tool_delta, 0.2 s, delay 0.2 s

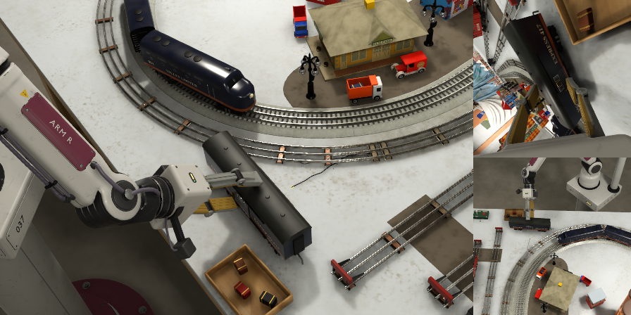R -97 896 649, 60 65 47, -67 73 -14, 62. Camera 983, -9 77 63, 99 11 0

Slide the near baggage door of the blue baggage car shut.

R497497433500502498500
